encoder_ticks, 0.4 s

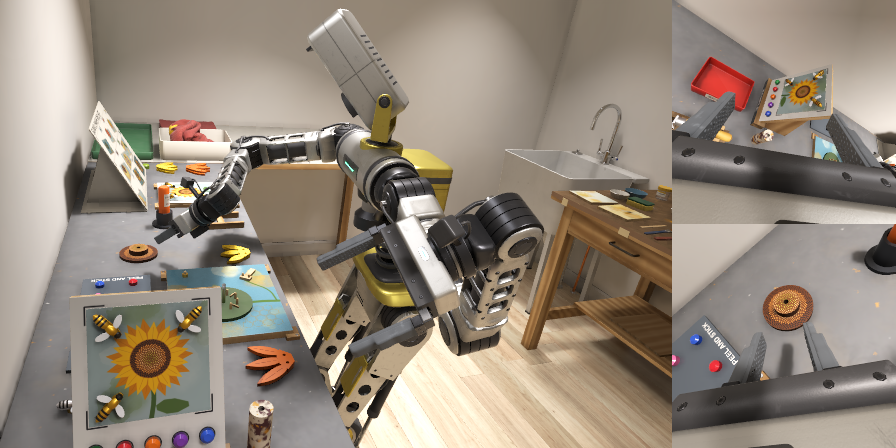R joints 76 22 -93 99 28 -101 -73, 539 -125 85, 65 -40 -64, -52 -85 0, 46. L joints -8 65 80 90 -94 103 1, 300 618 352, 85 -10 -51, 14 -90 41, 110. Torso joints 431. Base. Camera 467 1085 660, -27 -88 -39, -96 25 12
2910,2303,991,3177,2369,904,1219,46,1954,2791,2961,3070,976,3220,2063,110,431,0,0,2048

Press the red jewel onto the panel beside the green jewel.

2897,2113,987,2947,2355,985,1171,46,1954,2791,2961,3070,976,3220,2062,110,431,0,0,2048
